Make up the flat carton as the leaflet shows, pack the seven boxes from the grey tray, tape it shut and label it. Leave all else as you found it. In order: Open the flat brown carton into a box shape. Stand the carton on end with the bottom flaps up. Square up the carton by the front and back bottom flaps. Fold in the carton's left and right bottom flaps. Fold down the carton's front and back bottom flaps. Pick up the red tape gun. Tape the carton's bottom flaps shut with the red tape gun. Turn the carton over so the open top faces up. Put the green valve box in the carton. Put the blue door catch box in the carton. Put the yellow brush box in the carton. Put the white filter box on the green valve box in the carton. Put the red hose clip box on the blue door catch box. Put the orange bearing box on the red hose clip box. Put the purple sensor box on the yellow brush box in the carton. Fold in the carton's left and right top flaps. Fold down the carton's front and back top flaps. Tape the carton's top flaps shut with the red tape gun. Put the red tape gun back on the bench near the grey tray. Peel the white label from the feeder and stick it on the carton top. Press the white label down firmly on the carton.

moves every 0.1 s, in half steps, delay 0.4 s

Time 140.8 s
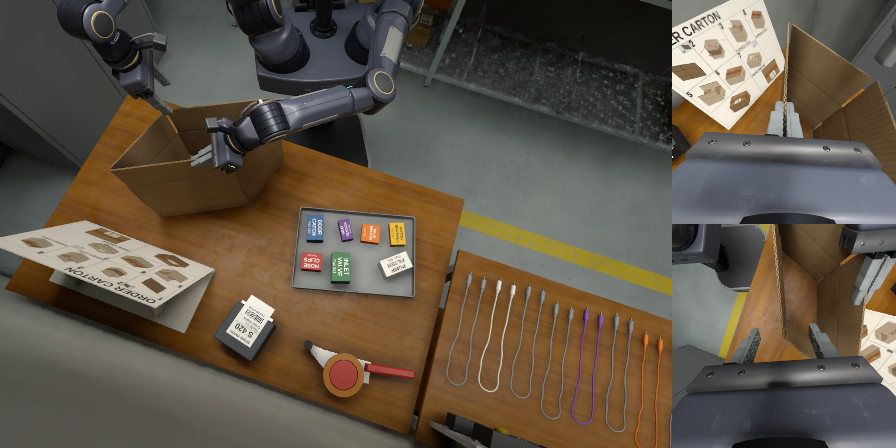C571 R421693391525597505518500402070e435624461 L433708357419557486482499598003e541700408

hold
R505508509497500499500
R509520511
R513538511
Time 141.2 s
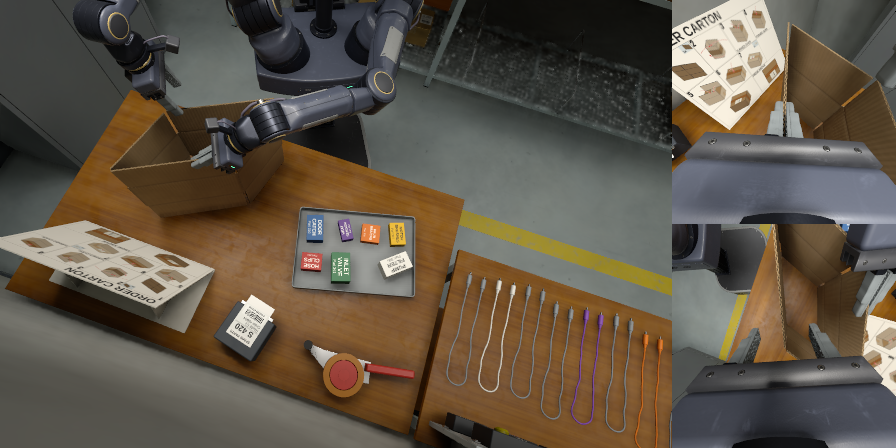C571 R423694392525597505518500402070e435624462 L433708357419557486482499598003e541700408

R517556506
R518558504
R516550505
R512532505
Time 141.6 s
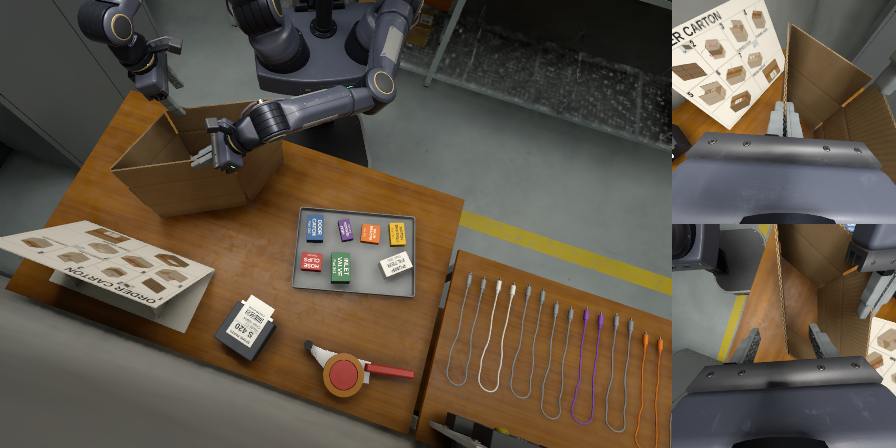C571 R424697393526597503518499402070e435624464 L433708357419557486482499598003e541700408

R506516503498500501460
R504506503498500501460
R502500503500500500460
hold
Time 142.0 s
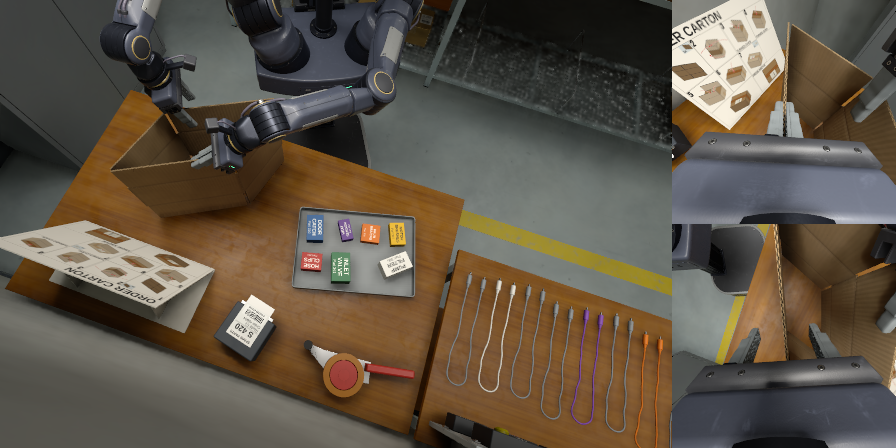C571 R428709394526597504518499402070e435624462 L433708357419557486482499598003e541700408

R501498502500500500460
R503498501500500500460
R503498501500500500464
hold
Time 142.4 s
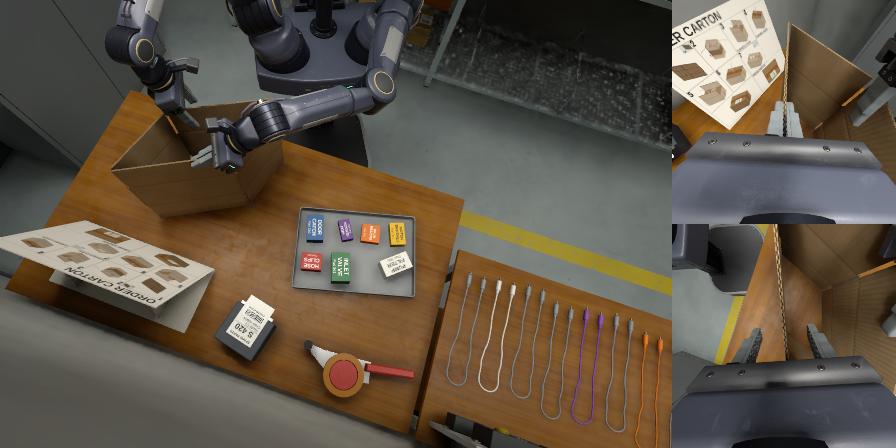C571 R428711394526597503518499402051e435624461 L433708357419557486482499598003e541700408

R502498503
hold
hold
hold
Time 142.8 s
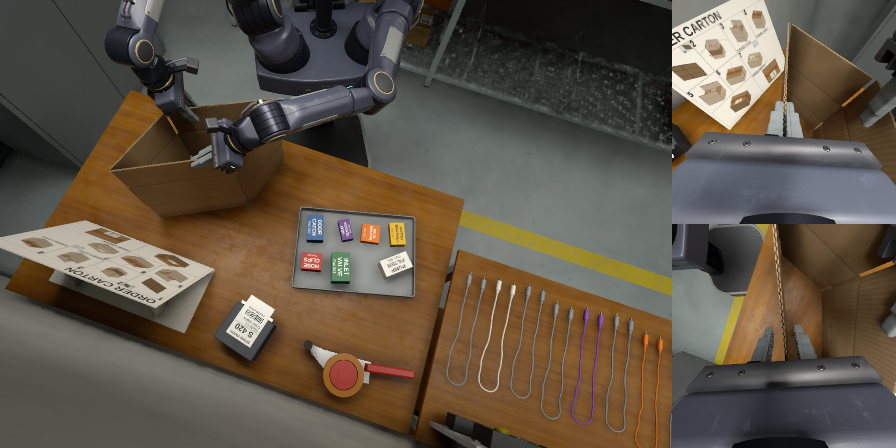C571 R428711394526597504518499402015e435624461 L433708357419557486482499598003e541700408

R497496504 L504498500
R484490512 L519492494495500498500
R468486516503500501500 L535486489
R459488516 L544488489495500498500
R455492514 L548494491
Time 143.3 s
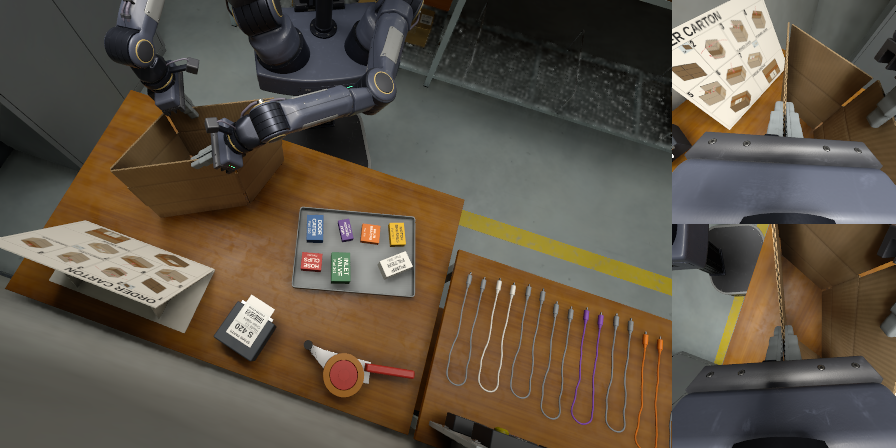C571 R428711394526597503518499402003e435624461 L433708357419557486482499598003e541700408

R453494510 L550498495
R455496505 L550498499
R455498498 L549498505e543520494
R455498493 L550498511
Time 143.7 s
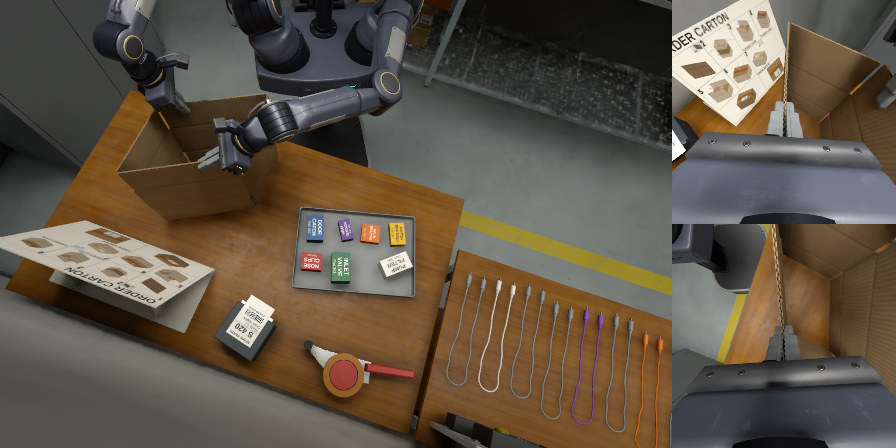C571 R422709396525597505519500402003e435624461 L439706355420558484482502598003e545699407

R456498488 L548498516
R459498484 L546498520
R459498480 L544498526
R463498475 L540498530
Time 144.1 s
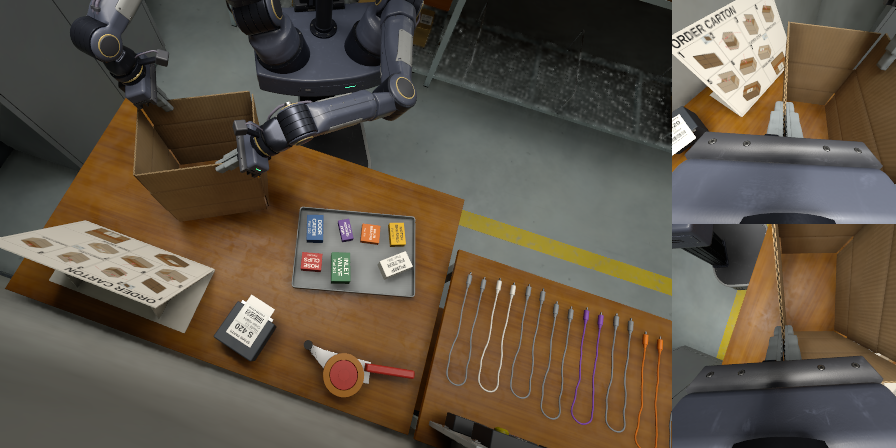C571 R411709396526597505519500402003e435625457 L449706354420558484482502598003e555702406

R467498470 L536498532
R472498470e496526452 L533496534
R483498482 L520496523
R496498497498502501500 L506496506501502502500
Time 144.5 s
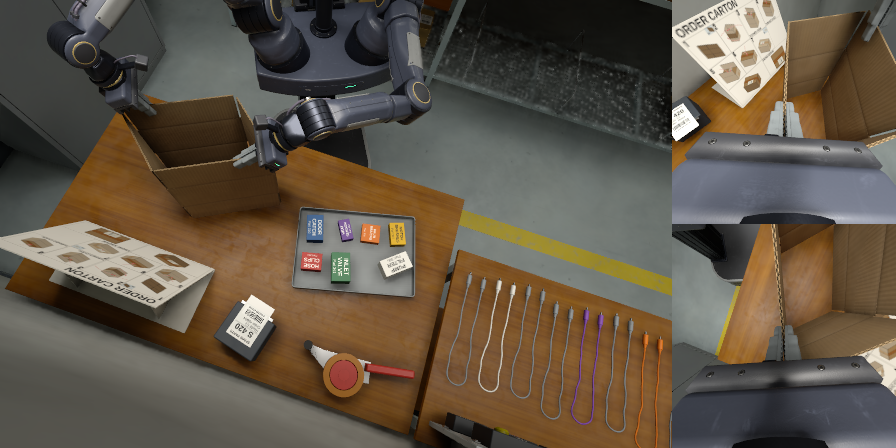C571 R402709392526597505519500402003e433628449 L459706358420558483481503598003e566705406

R511498524486502499500 L491498480514502504500
R523498545475500496500 L481498458525500504500
R528498551469500494500 L475500452531500506500
R534498548469500494500 L472500454531500506500
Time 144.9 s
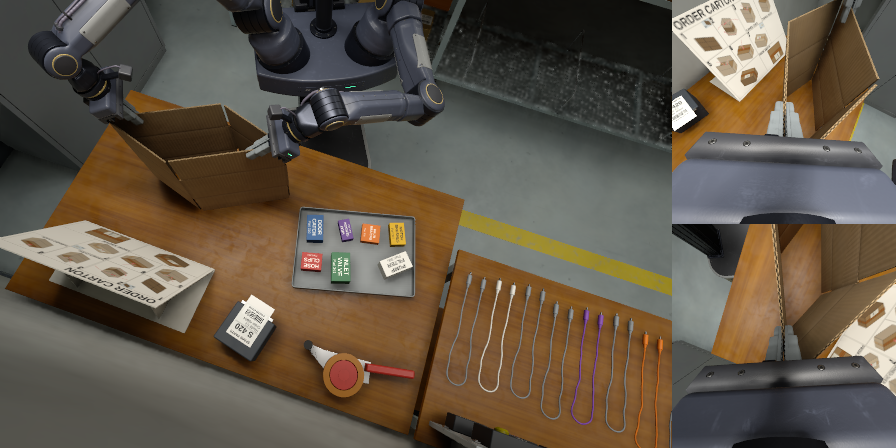C571 R396709386526596505519500402003e432633440 L465706364420558483481503598003e574707406

R538500543472500495500 L468504456528498505500
R541500537476498495500 L464502465523498503500
R542498527486498496500 L464502477513496502500
R541498516497498499500 L464498488501496502500
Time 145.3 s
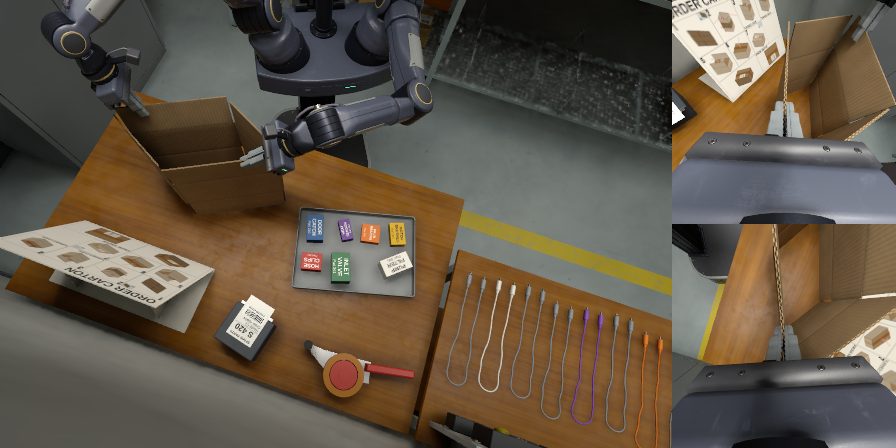C571 R399709393528596489517484403003e433627455 L461706356418557494483486598003e564705406

R530498499514498501500 L479498503484498500500
R514500488530498504500 L495500519469498494500
R507504480538498506500 L503502526462498494500
R504502486530500504500 L504502523470500496500
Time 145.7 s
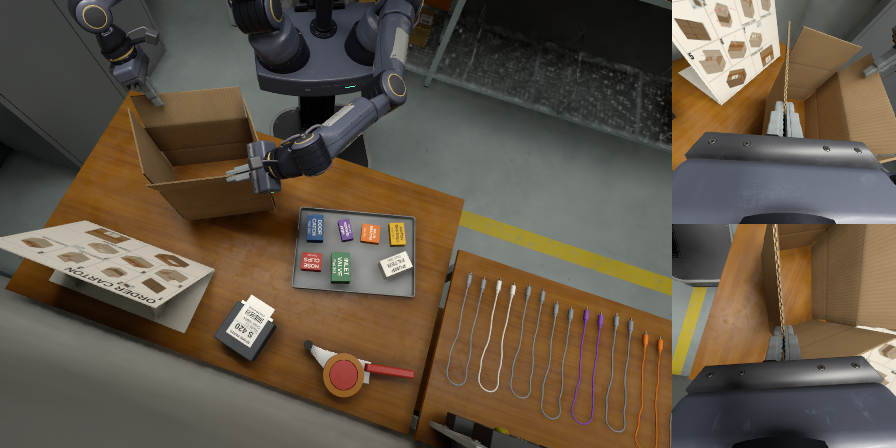C571 R408710401530592475516469406003e435624474 L452707348417555503484471594003e543698408

R503500496513500502500 L502500512
hold
hold
hold
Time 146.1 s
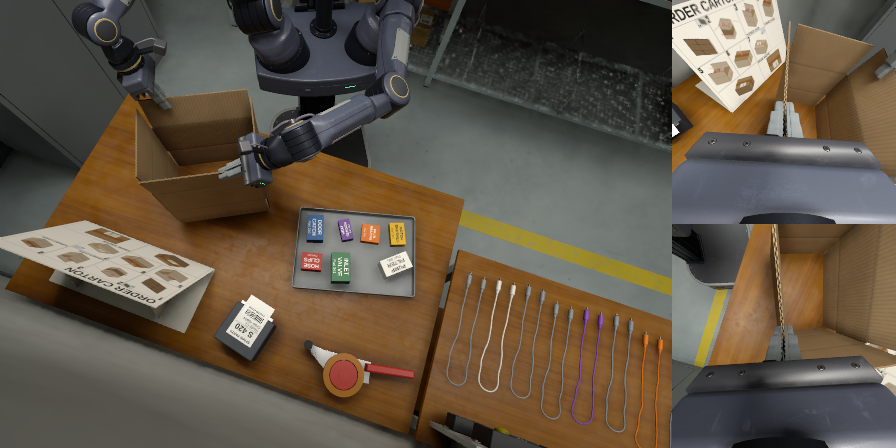C571 R411710397527596496518490402003e434625461 L450708352419558489482493598003e553702406

hold
hold
L505496504
hold
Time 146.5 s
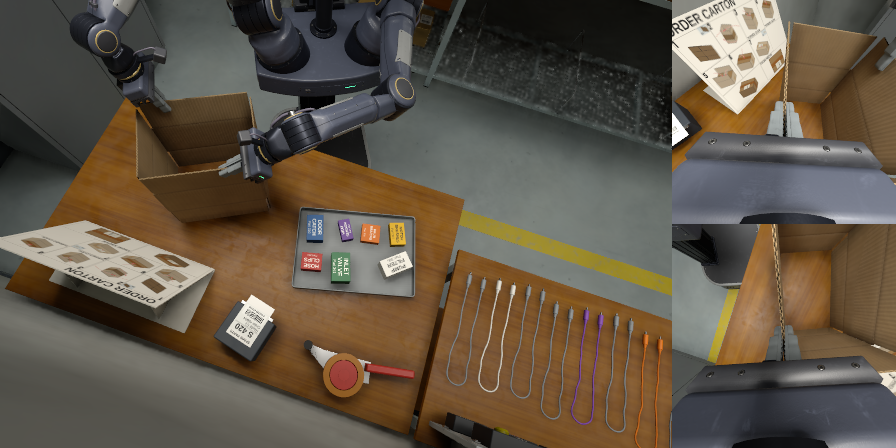C571 R411711397526596498518493402003e434625461 L449708352419558488482495598003e554702406

hold
hold
R502498503500500500537 L502496503498500501537
hold
hold
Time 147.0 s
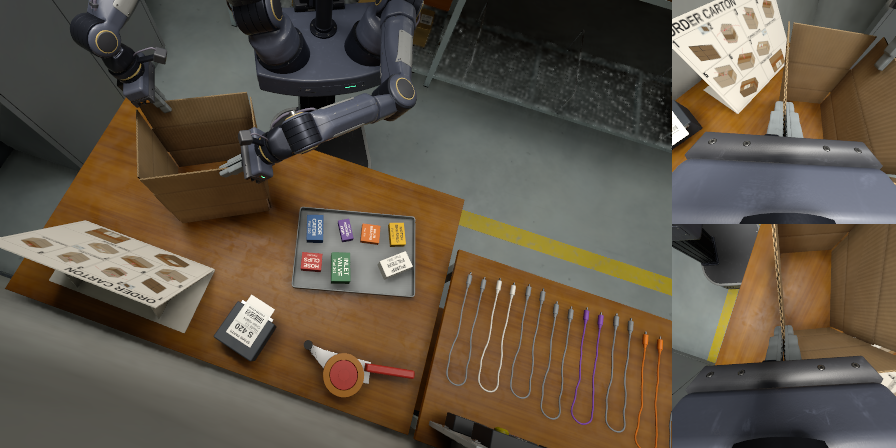C571 R411711397526596498518493402003e434625461 L450708352419558488482495598003e554702406

hold
hold
hold
hold
hold
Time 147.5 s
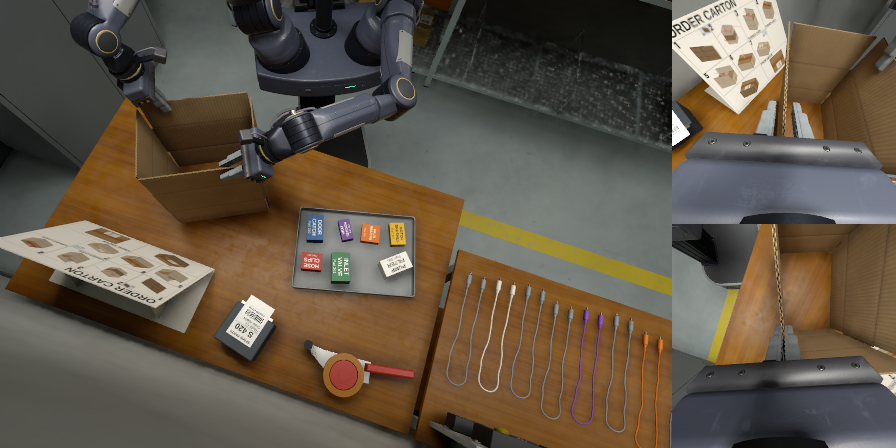C571 R411711397526596498518493402003e434625461 L450708352419557487482496598029e554702406

hold
hold
R502492503 L502492503
R502470503 L502470503
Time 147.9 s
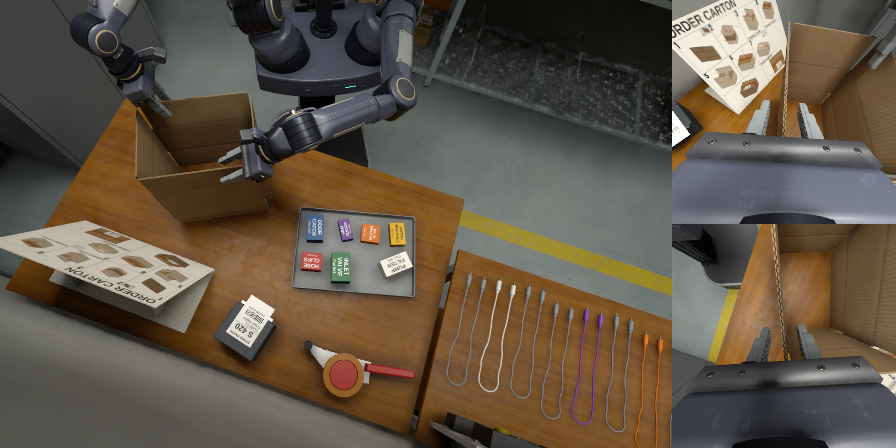C571 R411711397526596498518493402040e434625461 L450708352419557487482496598040e554702406

R501446502 L502446503
R502436503 L502434503
R502442503 L493436499497496502540
R502466503 L452440488481482506540
R506488499499496498460 L418442477463470512540e456476511
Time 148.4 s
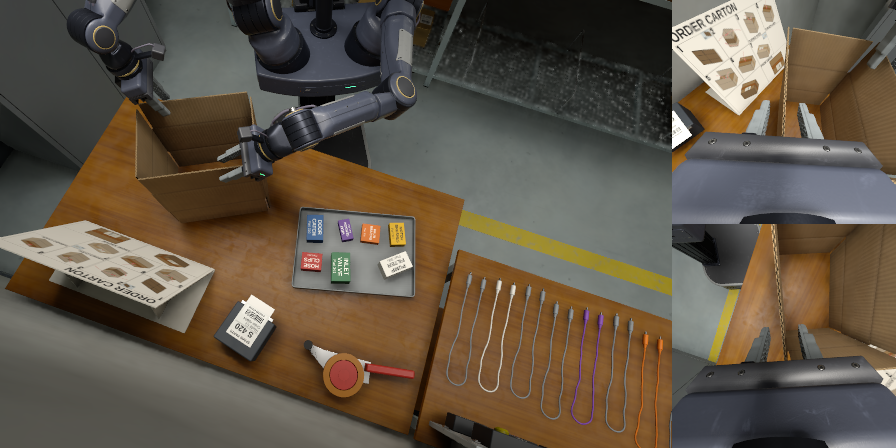C571 R411705397526596498518493402040e434625463 L450702353419557488482496598040e553698406

R514494485493482495500 L428436474452468520540e476492507
R527490471487470493500 L457424472448470529540
R535488464483462494500 L486408471446476535535
R535490464483462494500 L503398477444484536500
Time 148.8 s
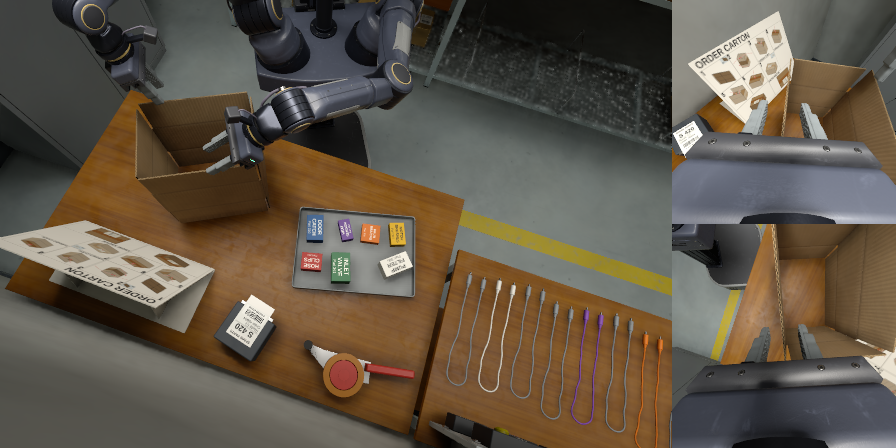C571 R411697397526596498518493402040e434624465 L443690350419553475474505596053e549691407

R531490466483464494500 L520402486443494534500e528518493
R532490468483464494500 L536408494441504531500e536534491
R534490467482462492500 L552418503440512524500
R532490468482464492500 L560436512442518514500
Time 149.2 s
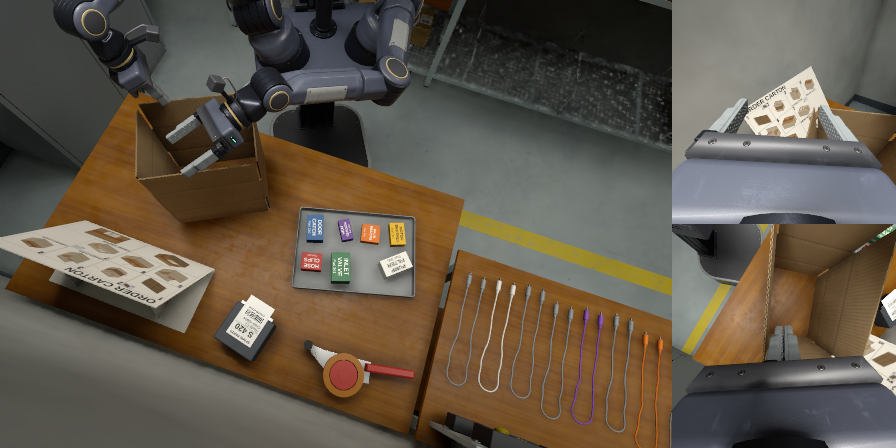C571 R417695390532595495540482410000e434625462 L435673343420520444451531581109e547689408

R527490471483468494500 L563464518448520502500
R523490476484472495500 L565488521458522491500e571414520
R526490476484472495500 L568514524463524479500
R530490472481468495500 L576548526468528463500
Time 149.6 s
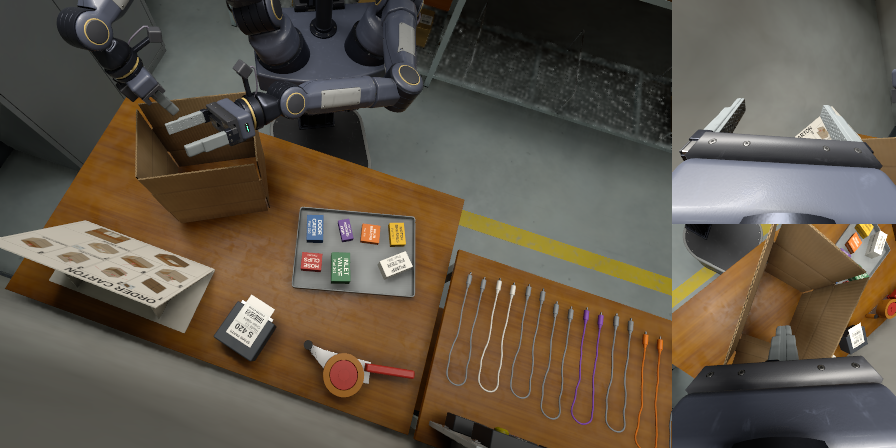C571 R424693383539592493562469428000e434626457 L443654343417479449446554565110e556693407

R531490469478466494500 L583574525475528452500
R531490466478466494500 L586592523484526443500
R531490469478466494500 L581600518493520439500
R531490469476466495500 L583602517500516436500
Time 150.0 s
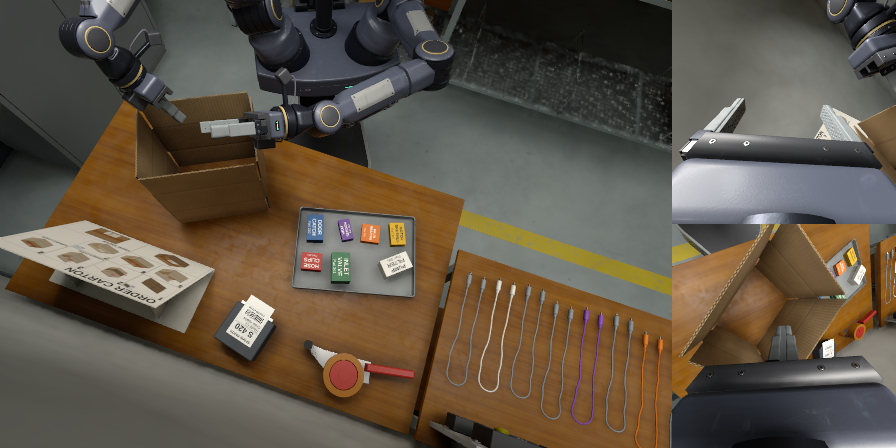C571 R429692376544589491574458448000e434626453 L457654347407475471463577552110e572677410

R529488470476468495500 L583596517505512435500
R531488469476466495500 L587590520508508436500
R532490468475466493500 L587584524511504434500
R531490469475468493500 L584570526511502434500
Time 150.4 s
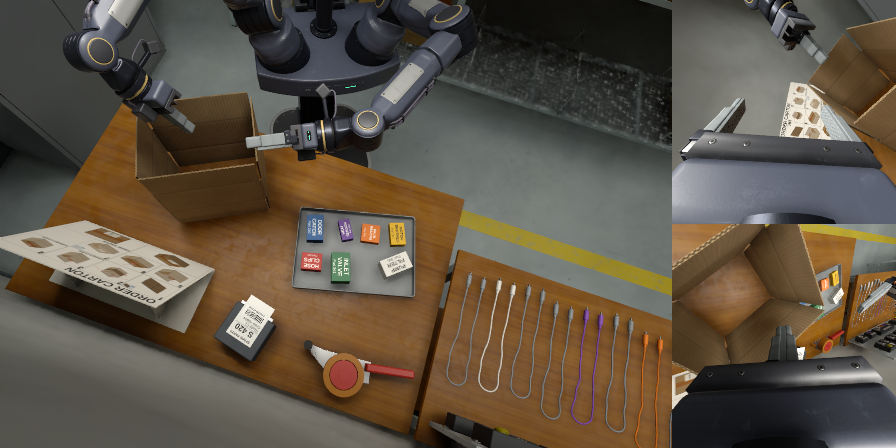C571 R436690369551585489582448477000e434628448 L475675351402515489508588547110e580661419

R529488470475468496500 L578554532511500434500
R531488469474468494500 L572538538511498434500
R532490471474468494500 L561520544509498435500
R529490470474468494500 L550502548507498432500
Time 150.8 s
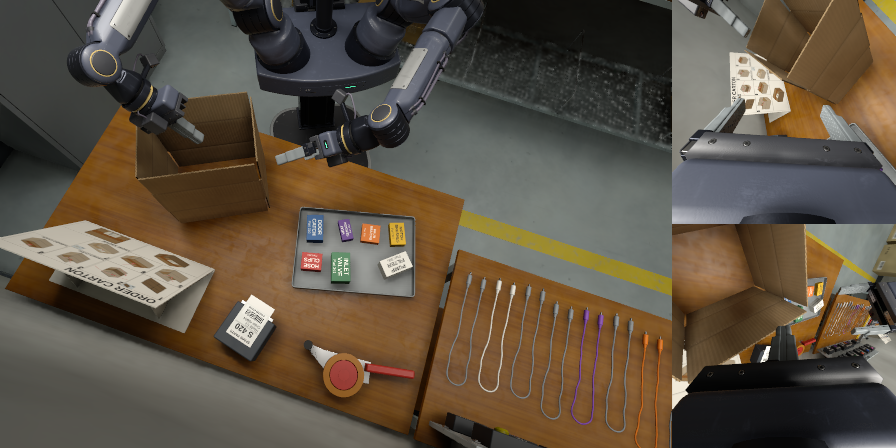C571 R442688361558581488582443508000e434631443 L494694355420559497549570552110e578650426

R527488471474468494500 L534480561503498432500
R528488473473470492500 L518454581499498434500
R523490480476476495500 L507450578497498449500
R514494492 L500468546497500474500
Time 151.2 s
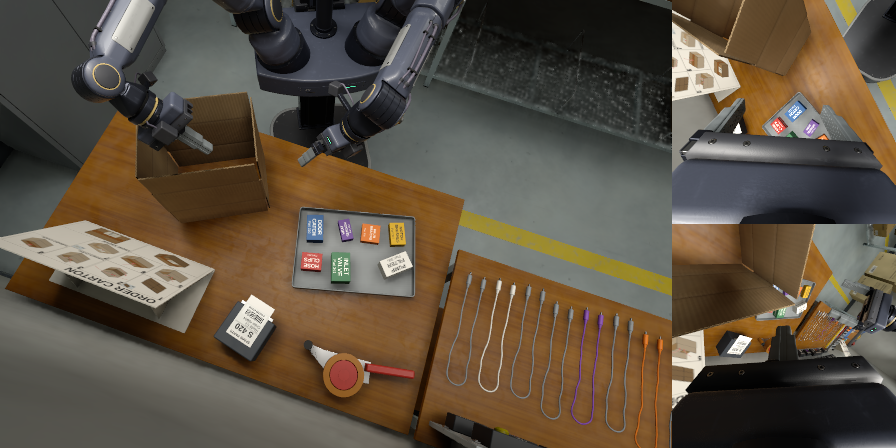C571 R448686354564576488573444539000e433634437 L509701363457590503574534557110e569642432

R506498499497498499500
hold
hold
hold
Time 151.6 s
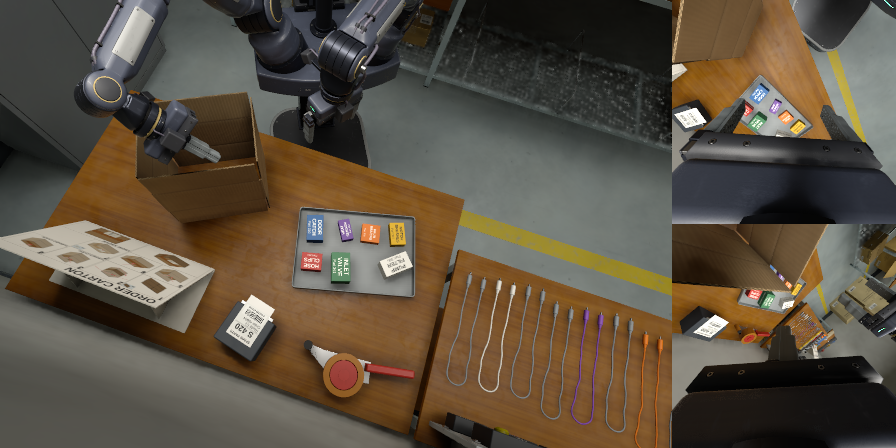C571 R453684349570571489561450562000e432637431 L513693378497600502581501559110e557633442

hold
R502498503 L497500506
R503498505 L496500505
hold
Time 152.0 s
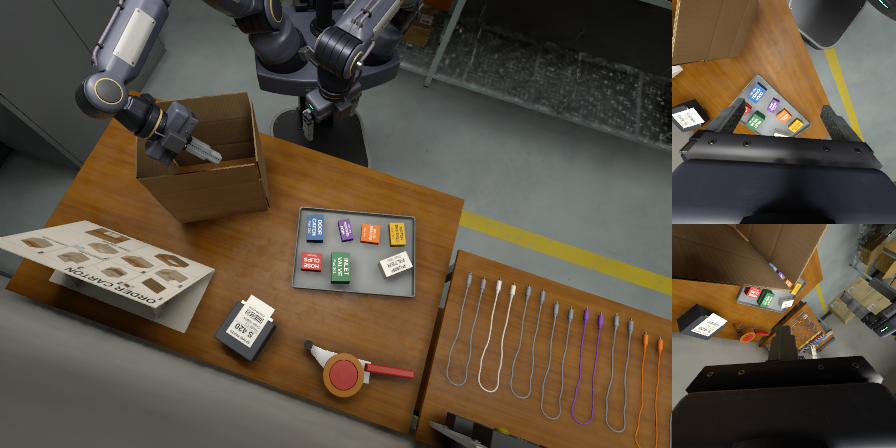C571 R453684348570571489561450562000e432638431 L512693378498600502581500559110e556633443

hold
hold
B501500495
B505499482
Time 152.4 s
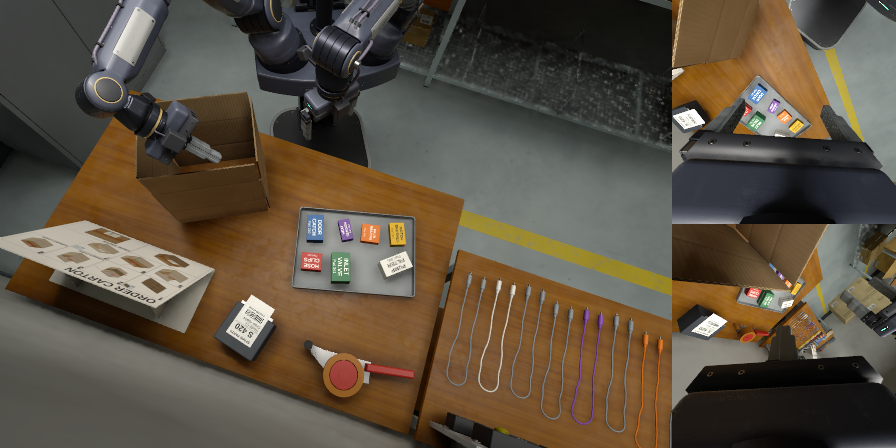C571 R453684349570571489561450562000e432637431 L512693378498600502581500559110e556633443

B509499466
B512498452
B514497442
B516497435
B518497431
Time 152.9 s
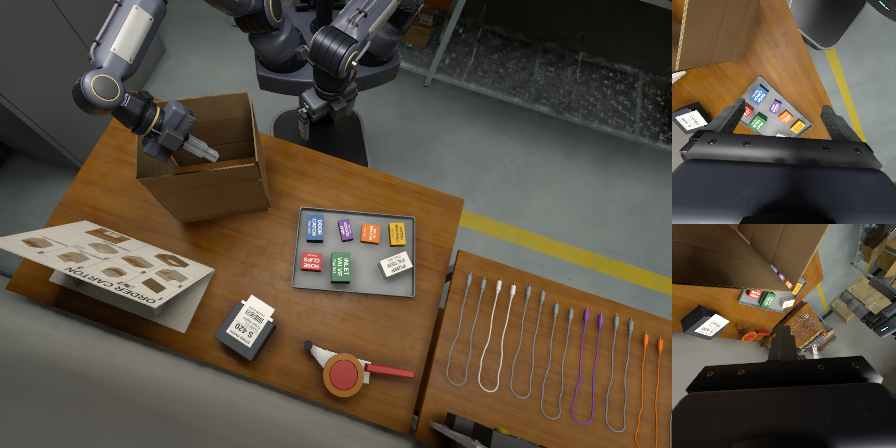C571 R450684349569571487562450560000e431637432 L509693378498600502582501557110e554633441

B518497431
B516497435
B513498445
L505496504500500500500 B511498455
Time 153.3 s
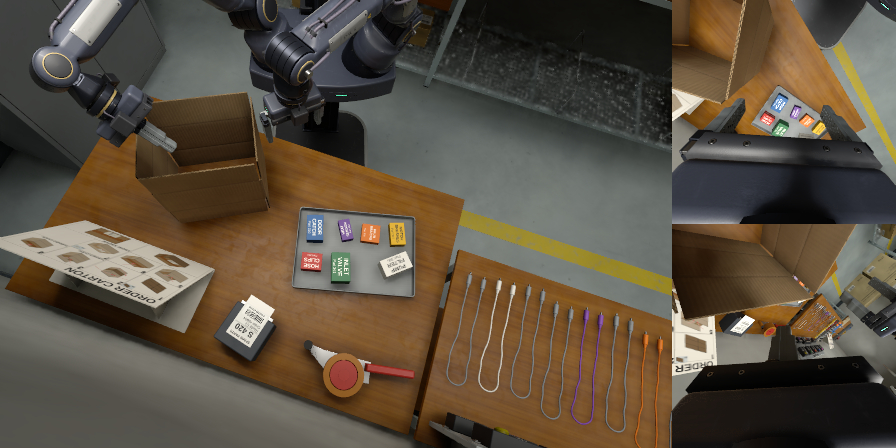C571 R426684355566571476571450549000e421637440 L488693373498600503591500542110e544633429

B508499469
B503499486
L505500502
hold
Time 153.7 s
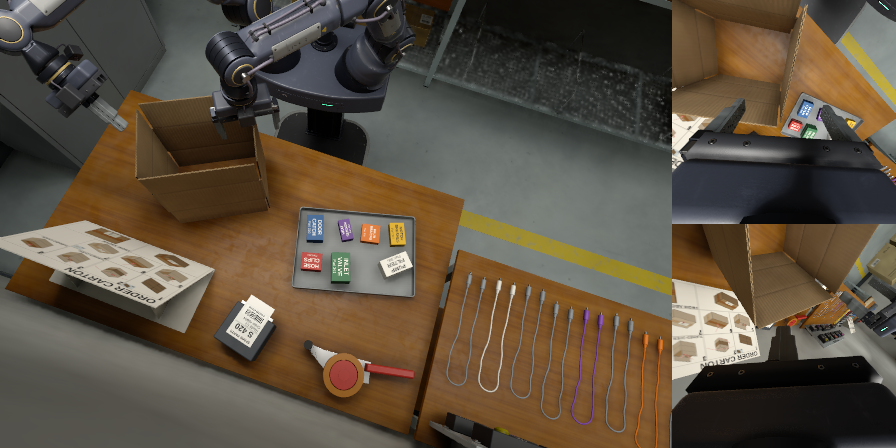C571 R399684367560571463579450534000e411637452 L464693373499600503597500524110e530633416

hold
hold
hold
hold
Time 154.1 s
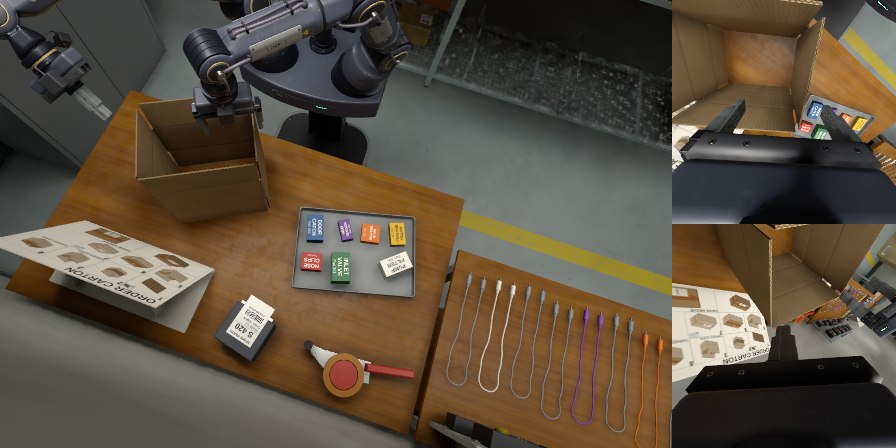C571 R392684372558571460581450530000e409637456 L458693374499600503598500518110e525633413

R488534500 L503522501
R476572498 L501544502
R478592498 L500550500
R494586501 L501544502
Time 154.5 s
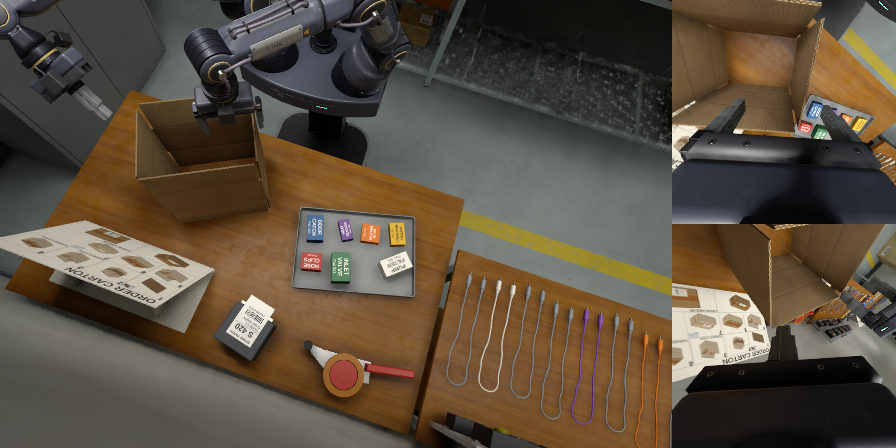C571 R392684372558571460581450530000e409637455 L458693374499600503598500519110e525633413

R515570506 L504538503
R527552508 L505534502
R521526504 L504520500
hold
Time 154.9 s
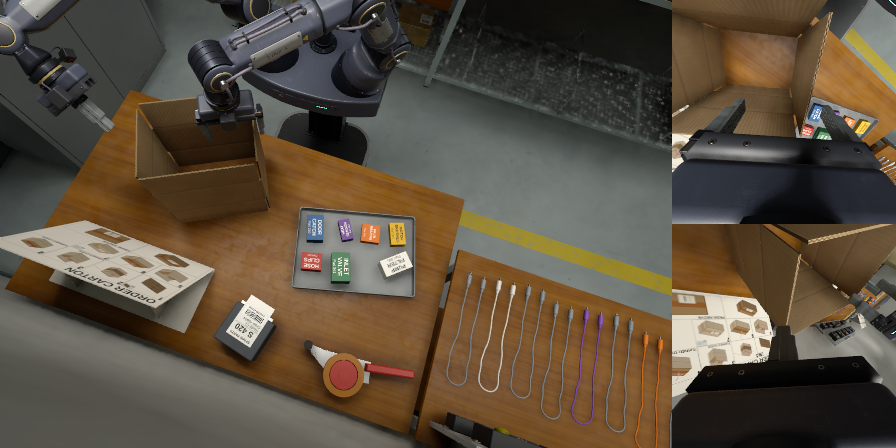C571 R388697371558571460581450530000e405641453 L457701374499600503598500518110e525634412

R503498501
hold
hold
hold
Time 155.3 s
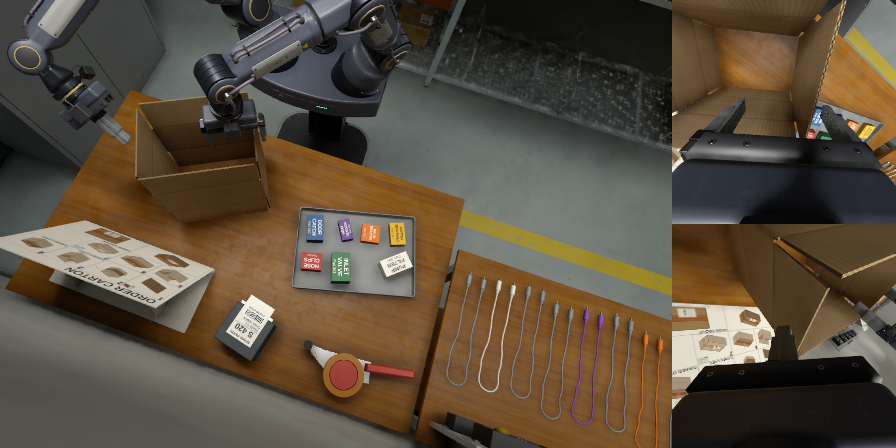C571 R391709372558571460581450530000e404642453 L458708374499600503598500519110e524635411

L503498501
R503498501 L504498500
L504498500
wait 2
R517496502 L490498499
R532496505 L475496496
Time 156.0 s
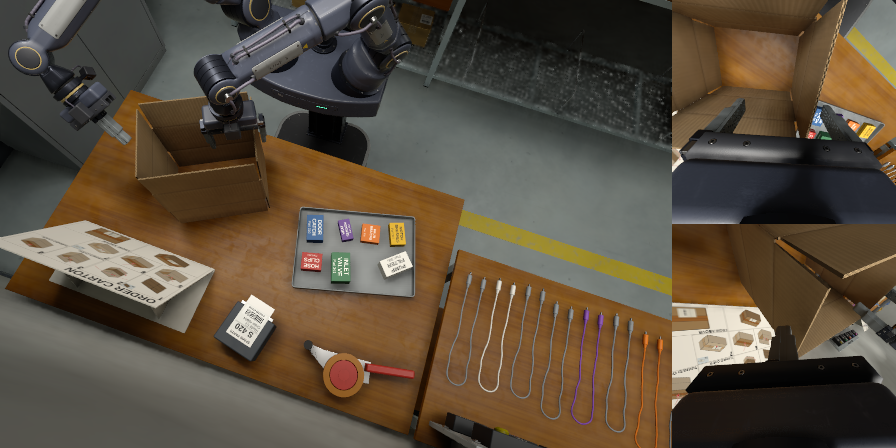C571 R391709372558571460581450530000e404642453 L458708373499600503598500519110e524635411

R543502508 L462500494
R550510511 L455504493
R554522511 L448514493
R554536511 L448522493
R547550510 L452532492
